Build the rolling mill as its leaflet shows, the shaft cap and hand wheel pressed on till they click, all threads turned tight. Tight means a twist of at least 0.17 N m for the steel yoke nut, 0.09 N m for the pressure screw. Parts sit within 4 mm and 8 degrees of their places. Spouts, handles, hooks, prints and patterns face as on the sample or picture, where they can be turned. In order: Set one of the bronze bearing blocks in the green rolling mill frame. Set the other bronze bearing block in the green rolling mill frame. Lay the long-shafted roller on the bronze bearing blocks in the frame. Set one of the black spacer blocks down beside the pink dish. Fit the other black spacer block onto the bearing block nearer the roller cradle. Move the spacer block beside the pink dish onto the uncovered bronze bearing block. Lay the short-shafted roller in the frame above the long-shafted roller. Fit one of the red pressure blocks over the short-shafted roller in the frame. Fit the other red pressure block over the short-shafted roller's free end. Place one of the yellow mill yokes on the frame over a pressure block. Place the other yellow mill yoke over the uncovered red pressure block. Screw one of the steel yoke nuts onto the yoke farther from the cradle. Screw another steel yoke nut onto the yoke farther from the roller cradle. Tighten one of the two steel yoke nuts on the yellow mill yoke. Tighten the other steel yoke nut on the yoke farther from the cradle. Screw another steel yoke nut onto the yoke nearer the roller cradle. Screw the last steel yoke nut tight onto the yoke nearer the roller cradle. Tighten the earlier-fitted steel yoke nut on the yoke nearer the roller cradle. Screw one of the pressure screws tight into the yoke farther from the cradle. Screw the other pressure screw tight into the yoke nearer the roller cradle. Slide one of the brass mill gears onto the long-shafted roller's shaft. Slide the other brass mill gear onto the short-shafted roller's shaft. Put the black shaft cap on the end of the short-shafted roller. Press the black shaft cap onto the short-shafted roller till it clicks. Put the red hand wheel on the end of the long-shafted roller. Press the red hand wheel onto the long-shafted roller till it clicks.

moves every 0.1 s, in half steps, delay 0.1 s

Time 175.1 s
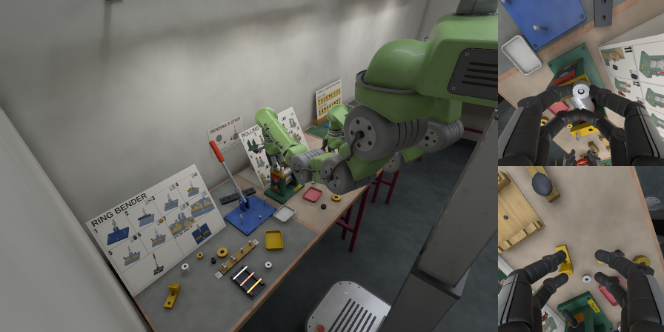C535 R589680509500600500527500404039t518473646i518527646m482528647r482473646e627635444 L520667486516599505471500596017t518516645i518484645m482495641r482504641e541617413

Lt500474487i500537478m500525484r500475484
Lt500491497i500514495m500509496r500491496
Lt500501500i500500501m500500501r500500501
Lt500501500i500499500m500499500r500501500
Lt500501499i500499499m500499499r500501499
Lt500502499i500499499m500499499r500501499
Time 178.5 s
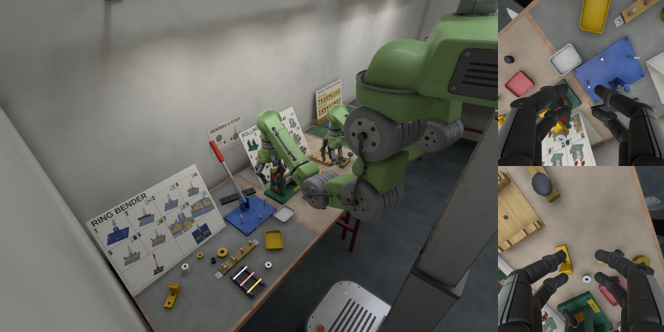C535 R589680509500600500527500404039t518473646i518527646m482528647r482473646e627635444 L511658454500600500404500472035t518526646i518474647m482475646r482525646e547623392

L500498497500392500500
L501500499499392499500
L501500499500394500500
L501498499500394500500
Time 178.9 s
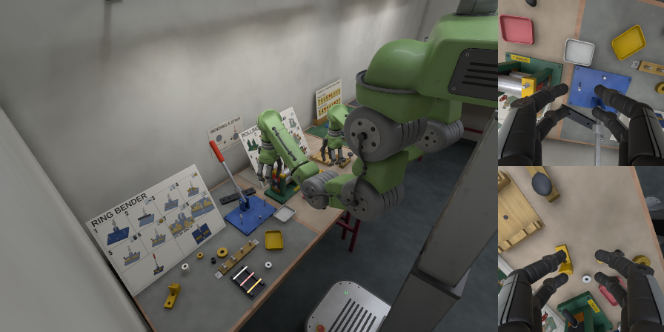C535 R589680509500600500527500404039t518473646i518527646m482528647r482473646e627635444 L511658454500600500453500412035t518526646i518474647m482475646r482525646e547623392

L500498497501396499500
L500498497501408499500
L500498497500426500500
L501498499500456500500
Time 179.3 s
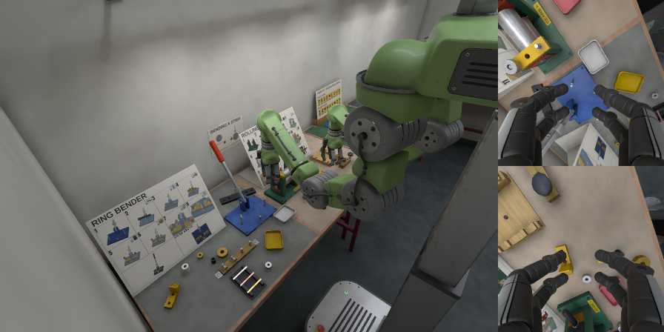C535 R589680509500600500527500404039t518473646i518527646m482528647r482473646e627635444 L511658454501600500524500403035t518526646i518474647m482475646r482525646e547623392

hold
hold
hold
B503498500
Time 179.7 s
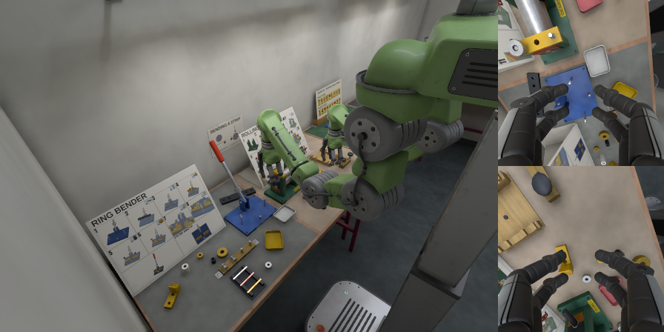C535 R589680509500600500527500404039t518473646i518527646m482528647r482473646e627635444 L511658454500600500543500410035t518526646i518474647m482475646r482525646e547623392

B511493500
B523486500
B534479500
B542473500
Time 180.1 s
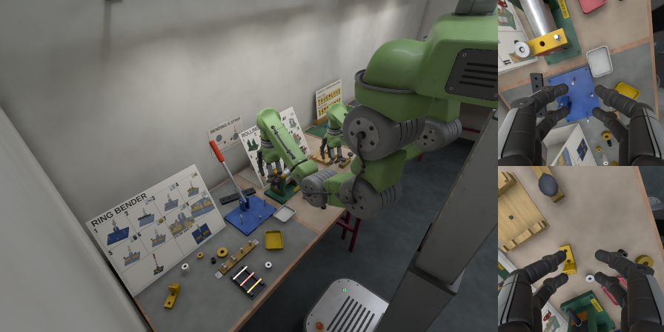C535 R588679512500600501527501404039t518473646i518527646m482528647r482473646e626635449 L510657457500600501542501409035t518526646i518475647m482475646r482525646e545623397

B547470501
B550469501
B548470500
B543473500
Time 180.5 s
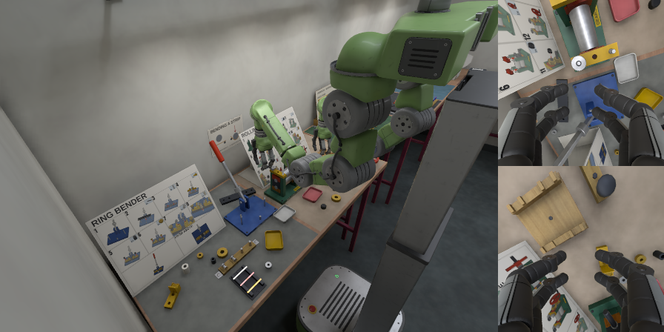C535 R582680537500600500528500404039t518473646i518527646m482528647r482473646e620635472 L504658482501600500542500409035t518526646i518475647m482475646r482525646e540623419

B535478500
B525484500
B514491500
hold
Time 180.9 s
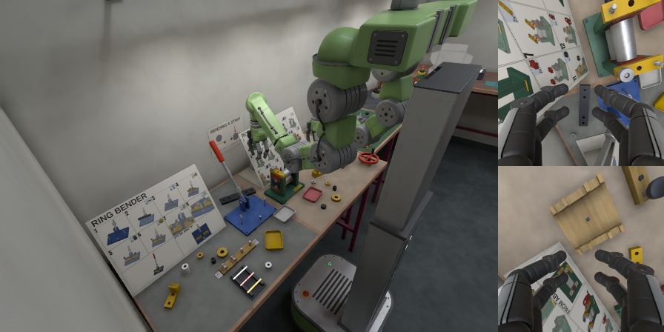C535 R578681555500600500528500404039t518473646i518527646m482528647r482473646e617635489 L500658500500600500542500409035t518526646i518474647m482475646r482525646e537623437

hold
hold
L500500497
hold
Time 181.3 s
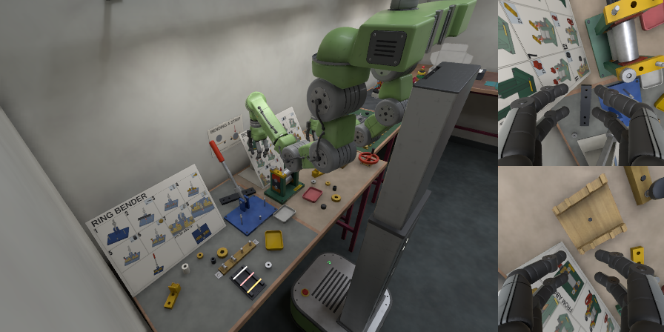C535 R578680555500600500528500404039t518473646i518527646m482528647r482473646e616635490 L500657500500600501542501409035t518526646i518475647m482475646r482525646e536623438

hold
hold
hold
hold
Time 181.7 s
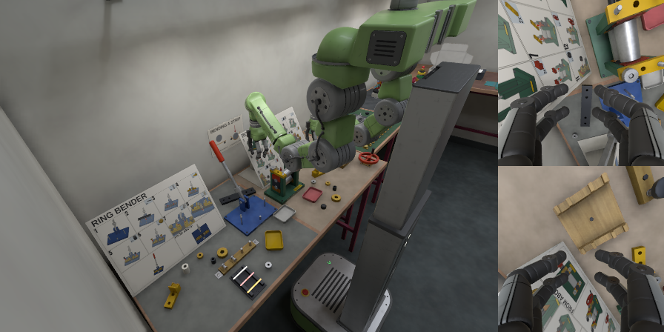C535 R578680556500600500528500404039t518473646i518527646m482528647r482473646e616635491 L500658501501600500542500409035t518526646i518474647m482475646r482525646e536623438

hold
L487504488499500504500
L468510481496500510500e497504494
L449520472496502516500e500506486
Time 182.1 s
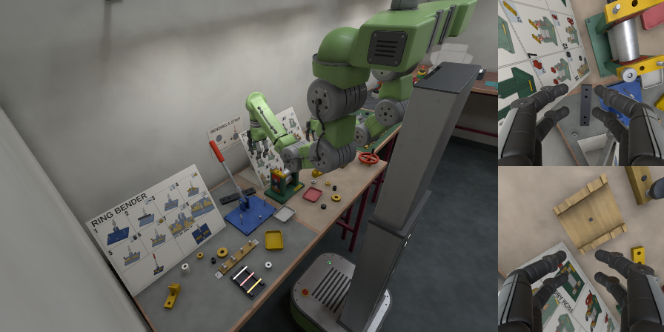C535 R578680556500600500528500404039t518473646i518527646m482528647r482473646e616635491 L499658500499600500542500409035t518526646i518475647m482475646r482525646e536624438

L438526464497504521500e502512480
L434528463494504521500
L435526467491502522500
L434528477488500522500
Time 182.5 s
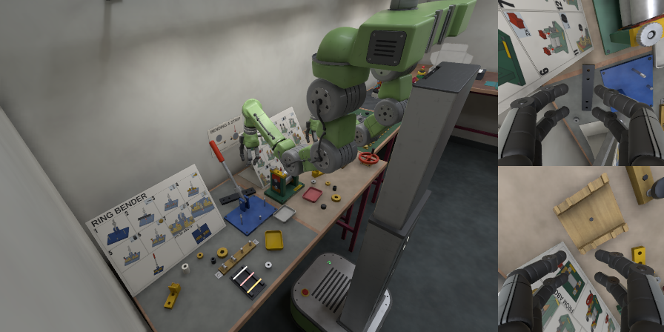C535 R578680556500600500528500404039t518473646i518527646m482528647r482473646e616635491 L486663493486599496540502408035t518526646i518474647m482475646r482525646e536626435

L433534487485500525500
L429540491485500525500
L429544491487502526500
L434542488487504526500
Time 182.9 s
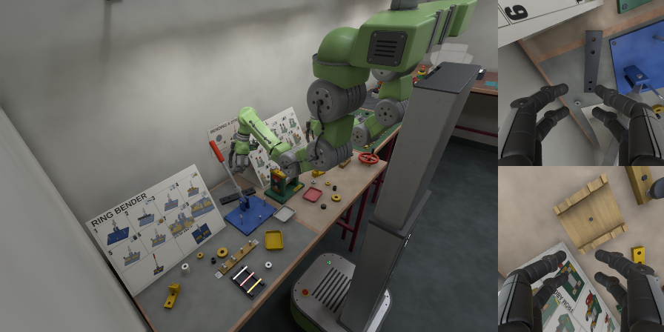C535 R578680556500600500528500404039t518473646i518527646m482528647r482473646e616635491 L471671490471595487540500408035t518526646i518474647m482475646r482525646e533628437

L441538484488504524500
L444536478489502523500
L443536477491500524500
L441538472491498524500
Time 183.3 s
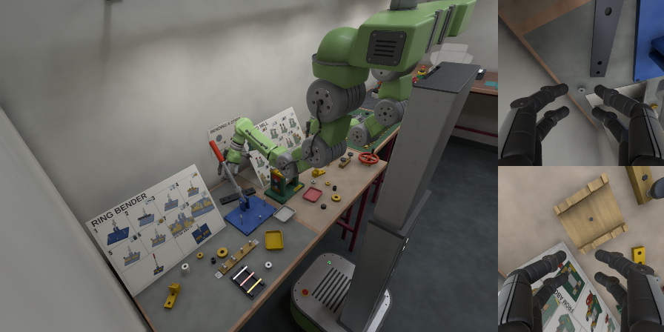C535 R578680556500600500528500404039t518473646i518527646m482528647r482473646e616635491 L457679486455587479539498408035t518526646i518474647m482475646r482525646e531631438

L441538470492496526500
L444536469494496524500
L449532469494496521500
L461528474496498516500
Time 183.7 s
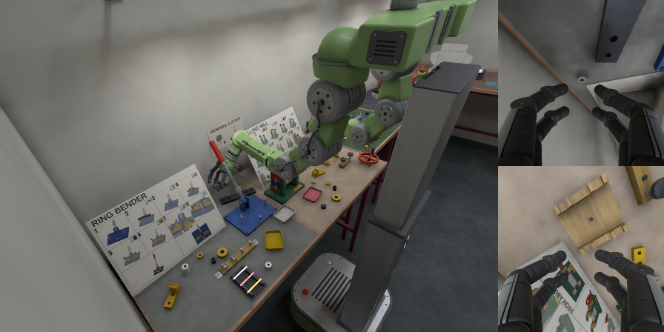C535 R578680556500600500528500404039t518473646i518527646m482528647r482473646e616635491 L444687481442577473541499409035t518526646i518474647m482475646r482525646e529632438

L473522483498500511500
L487512491
hold
hold
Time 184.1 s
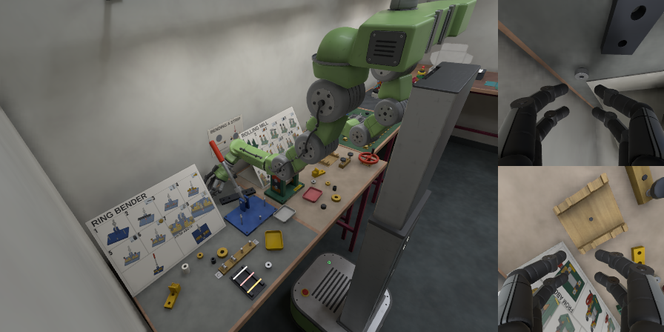C535 R578680556500600500528500404039t518473646i518527646m482528647r482473646e616635491 L437692477436571470542500409035t518526646i518474647m482475646r482525646e527632439

L501498499
hold
L497504497
L491514495
L486524492500498500500
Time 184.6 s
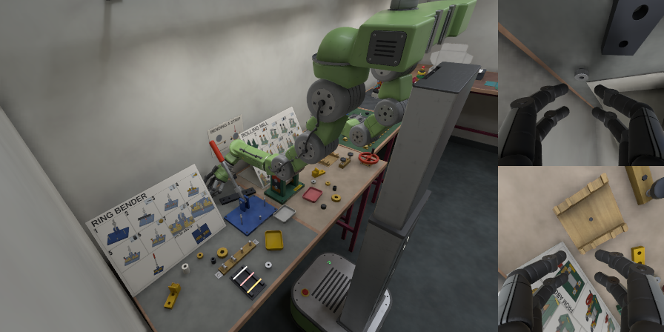C535 R578680556500600500528500404039t518473646i518527646m482528647r482473646e616635491 L436693477436571470542500409035t518526646i518474647m482475646r482525646e527632439

L484532491
L486530492
L488526492
L493516493
